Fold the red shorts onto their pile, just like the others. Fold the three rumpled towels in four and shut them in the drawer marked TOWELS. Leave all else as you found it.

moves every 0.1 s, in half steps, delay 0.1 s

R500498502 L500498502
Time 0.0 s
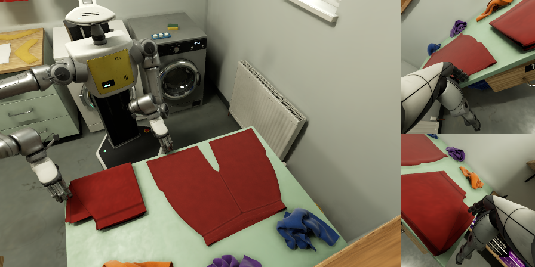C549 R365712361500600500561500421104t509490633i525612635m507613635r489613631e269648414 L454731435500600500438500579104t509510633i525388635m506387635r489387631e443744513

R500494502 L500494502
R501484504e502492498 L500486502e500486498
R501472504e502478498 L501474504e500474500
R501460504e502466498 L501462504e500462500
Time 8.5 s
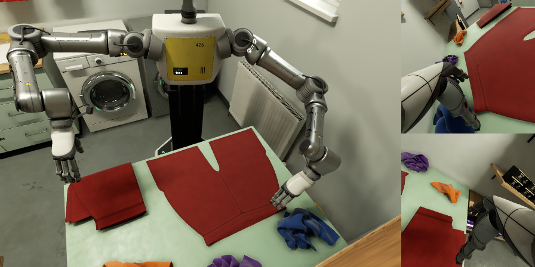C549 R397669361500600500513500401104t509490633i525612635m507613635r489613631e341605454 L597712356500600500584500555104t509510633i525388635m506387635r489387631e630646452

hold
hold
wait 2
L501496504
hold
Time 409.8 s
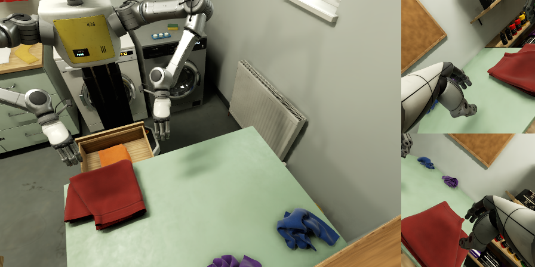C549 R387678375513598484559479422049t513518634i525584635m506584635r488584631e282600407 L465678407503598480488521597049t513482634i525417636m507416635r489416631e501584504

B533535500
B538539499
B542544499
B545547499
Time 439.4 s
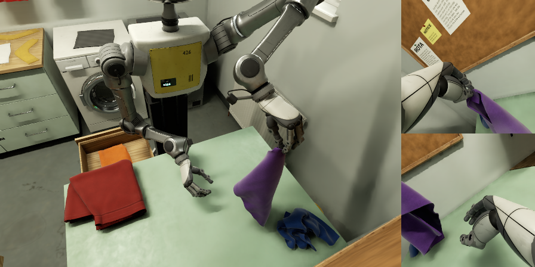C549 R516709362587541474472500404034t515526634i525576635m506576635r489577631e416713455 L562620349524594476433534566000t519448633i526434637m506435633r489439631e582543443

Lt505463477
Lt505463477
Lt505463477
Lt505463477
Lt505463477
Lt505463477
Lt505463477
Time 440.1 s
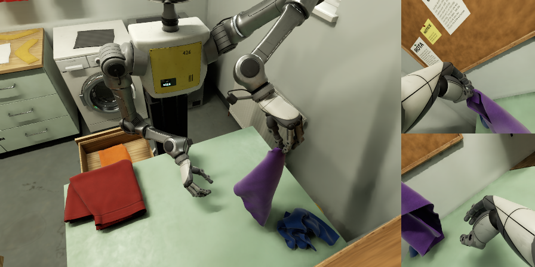C549 R516709362587541474472500404034t515526634i525576635m506576635r489577631e416713455 L562620349524594476433534566000t519448633i526434637m506435633r489439631e582543443

Lt505463477
Lt505463477
Lt505463477
Lt505463477
Rr500499500 Lt505463477
R504496501498502498500t500501500r500498500e505500495 Lt505463477
R515496501t501509498i499495499m500498499e508500490 Lt505463477
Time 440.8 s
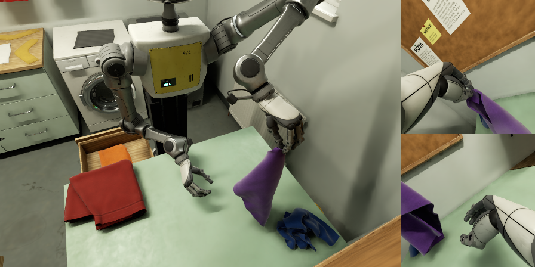C549 R516709362587541474472500404034t515526634i525576635m506576635r489577631e416713455 L562620349524594476433534566000t519448633i526434637m506435633r489439631e582543443

R525496501499502496500t500501500i500498500m500498500e513500481 Lt505463477
R533496500499504494500t500506499i499496500r500499500e515502475 Lt505463477
R536496499499504494500t499496501i500502501m500501501e521502469 Lt505463477
R540496496499504494500t500499500i500500501m500501500e522500467 Lt505463477
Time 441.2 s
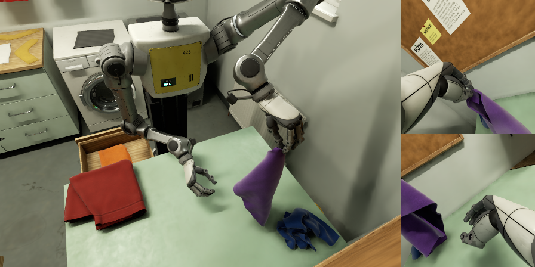C549 R521708362588539472469500405028t515530633i525573635m506574635r489575631e418714452 L562620349524594476433534566000t519448633i526434637m506435633r489439631e582543443

R540496496499504494500t499497501i501501500m500500501e524500465 Lt505463477
R540496496497506494500m500499500e523500463 Lt505463477
R540498494497506494500e523498459 Lt505463477
R539498492496504493500e529496470 Lt505463477
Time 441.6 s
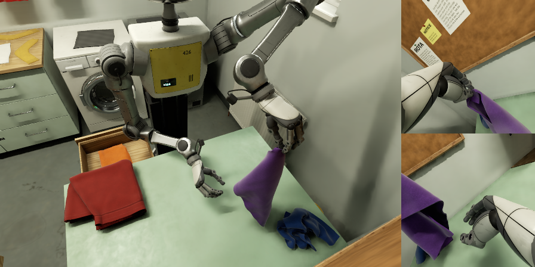C549 R529708361588535468466500406030t515528634i525573635m506574636r489574631e423714445 L562620349524594476433534566000t519448633i526434637m506435633r489439631e582543443

R539498490499504494500e535496479 Lt505463477
R539500490e533496471 Lt505463477
R539500490e524494455 Lt505463477
R536504487e524492455 Lt505463477
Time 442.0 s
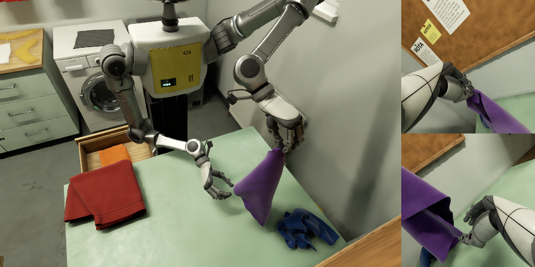C549 R538708358588531465463500407030t515528634i525573635m506574635r489574631e429713440 L562620349524594476433534566000t519448633i526434637m506435633r489439631e582543443

R534504487e528492468 Lt505463477
R532504488e526492466 Lt505463477
R526504489e517492462 Lt505463477
R519504492e511492463 Lt505463477
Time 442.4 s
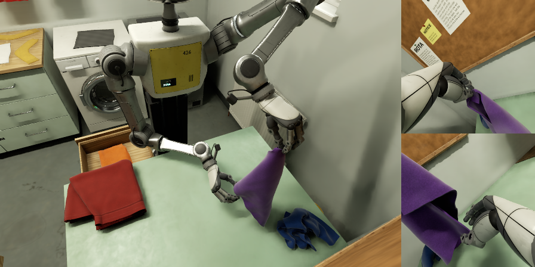C549 R546709355588531465463500407030t515528634i525573635m506574635r489574631e434711432 L562620349524594476433534566000t519448633i526434637m506435633r489439631e582543443

R509500496e506494476 Lt505463477
Lt505463477
R498498500 Lt505463477
Lt505463477
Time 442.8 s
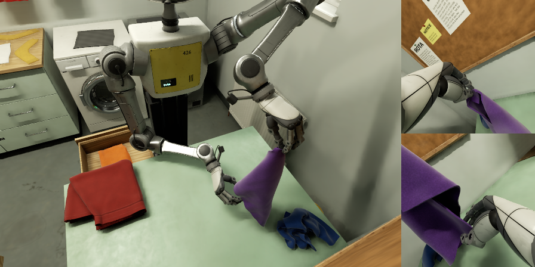C549 R549709354588531465463500407030t515528634i525573635m506574635r489574631e435710427 L562620349524594476433534566000t519448633i526434637m506435633r489439631e582543443

Lt505463477
Lt505463477
Lt505463477
Rt500501500i500499500m500499500r500499500 Lt505463477
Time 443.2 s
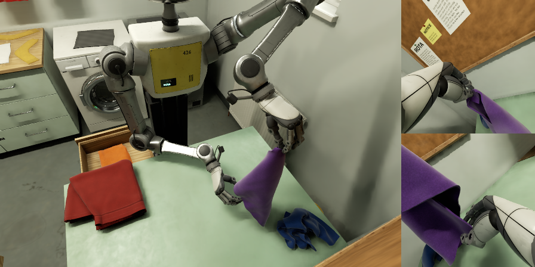C549 R549710354588531465463500407030t515528634i525573635m506574635r489574631e435710427 L562620349524594476433534566000t519448633i526434637m506435633r489439631e582543443

R500498502t501505500i500496500m500495500r500496500 Lt505463477
R502498500r500496500 Lt505463477
R502498500t501504500i500496500m500495500r500495500 Lt505463477
R502498500t501504500i500496500m500495500r500495500 Lt505463477
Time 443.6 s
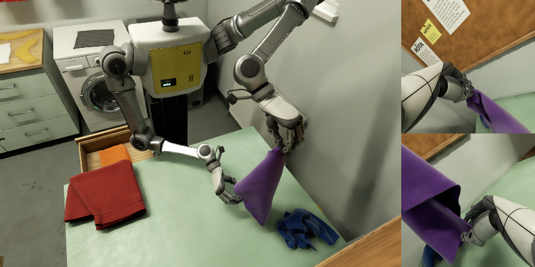C549 R549710354588531465463500407023t515531634i525570635m506570635r489571631e436710427 L562620349524594476433534566000t519448633i526434637m506435633r489439631e582543443

Ri500496500m500495500 Lt505463477
Rt501504500i500495500m500495500r500495500 Lt505463477
Rt501504500i500495500m500495500r500495500 Lt505463477
Ri500495500m500495500r500495500 Lt505463477
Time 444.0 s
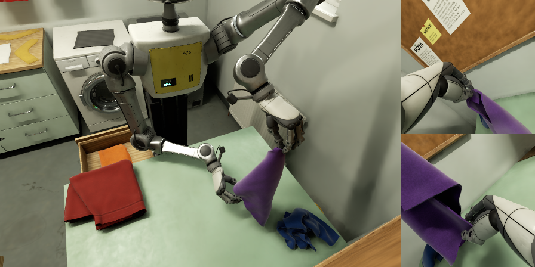C549 R550710354588531465463500407012t516536634i525565635m506564635r489565631e436710427 L562620349524594476433534566000t519448633i526434637m506435633r489439631e582543443

Rt501504500i500495500m500495500r500495500 Lt505463477
Rt501504500i500495500m500495500r500495500 Lt505463477
Ri499495500m500495500r500495500 Lt505463477
Rt501504500i499495500m500495500r500495500 Lt505463477
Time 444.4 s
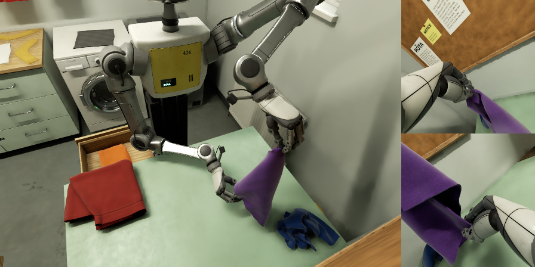C549 R550710354588531465463500407002t517540634i525559636m506558635r489559631e436710427 L562620349524594476433534566000t519448633i526434637m506435633r489439631e582543443

Rt501504500i500494500m500495500r500495500 Lt505463477
Rt501505500i500494499m500495499r500495500 Lt505463477
Rm500495499 Lt505463477
Rt502519493i497489496m500493496 Lt505463477
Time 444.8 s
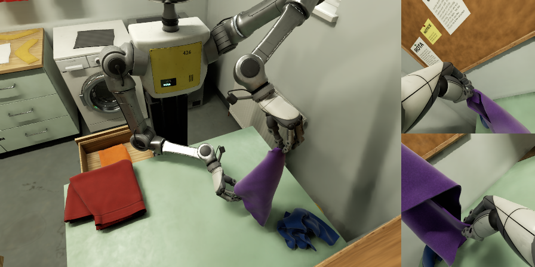C549 R550710354588531465463500407000t517540636i526556636m506555637r489553631e436710427 L562620349524594476433534566000t519448633i526434637m506435633r489439631e582543443

Rt505535484i494480491m499488493 Lt505463477
Rt507547474i492474487m498484491 Lt505463477
Rt507545475 Lt505463477
Rt506545475 Lt505463477
Rt506545474 Lt505463477
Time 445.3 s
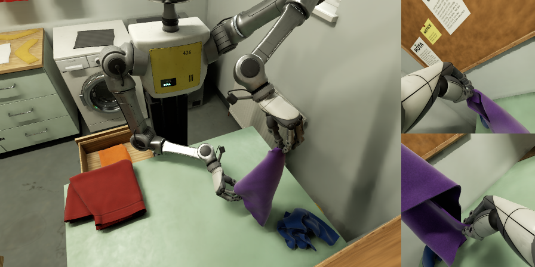C549 R550710354588531465463500407000t517542635i526553635m507553636r489552631e436710427 L562620349524594476433534566000t519448633i526434637m506435633r489439631e582543443

Rt506545475 Lt505463477
Rt506545475i492476487 Lt505463477
R498496502t506545475 Lt505463477
R502494508500498500500t506545475 L491496498t505463477
R507488517500496500500t506544475 L484492491t505463477
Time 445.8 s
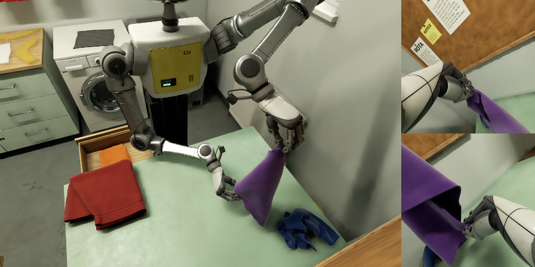C549 R550709354588531465463500407000t517543635i526553635m508553636r489552631e436710427 L562620349524594476433534566000t519448633i526434637m506435633r489439631e582543443

R514482528500494502500t506544475 L478490482t505463477
R521478533501492504500t506544475e505496485 L473490477t505463477e473496475
R527474533501490504500t506544475e505490464 L473490475t505463477e470496473
R532474530501490504500t506544475e513488463 L472492473t505463477e472500473
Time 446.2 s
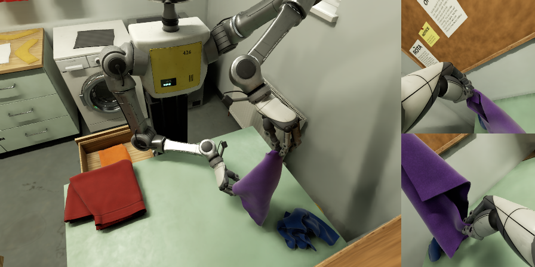C549 R554706359589533469468500405000t517543635i526553636m508553636r489552631e437710427 L557619345524594477433534566000t519448633i526434637m506435633r489439631e578543440

R542472528503490504500t506544475e524484459 L473494475t505463477e474504472
R552472526502490502500t506544475e534480455 L475496476t505463477e476506472
R556472526500492502500t506544475e539474448 L475496478t505463477e477506474
R556474526501492504500t506544475e541468441 L477498478t505463477
